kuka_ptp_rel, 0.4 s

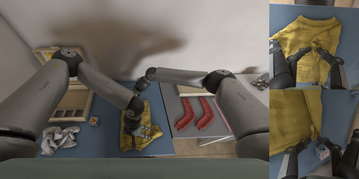R joints 75 21 -98 87 -49 0 59, 523 55 859, -1 48 -88, -4 87 48, 14, tips 0 -17 145, 23 102 130, 0 15 146, -23 100 132. L joints 89 4 -116 123 -69 -15 117, 291 11 865, 0 1 -100, 0 100 1, 16, tips 0 17 145, 23 -97 134, 0 -16 147, -23 -101 130. Torso joints 788. Base. Head 0 52. Camera 131 -1 1507, 61 0 -79, 0 -100 0

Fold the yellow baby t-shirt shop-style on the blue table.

R: PTP_REL {A1 0.88, A2 -0.56, A3 0.11, A4 0.28, A5 -1.55, A6 -0.44, A7 1.15}
R: GRIP(20.8)
R: SET_thumb({thumb_x 0.0, thumb_y -3.0, thumb_z -0.3})
R: SET_middle({middle_x 0.0, middle_y 3.0, middle_z 0.0})
R: SET_ring({ring_x 0.0, ring_y 1.0, ring_z -1.0})
L: PTP_REL {A1 0.39, A2 -0.03, A3 0.51, A4 0.36, A5 -0.36, A6 0.49, A7 0.43}
L: GRIP(22.6)
L: SET_thumb({thumb_x 0.0, thumb_y 3.7, thumb_z 0.0})
L: SET_index({index_x 0.0, index_y -1.8, index_z -1.7})
L: SET_middle({middle_x 0.0, middle_y -2.9, middle_z -0.5})
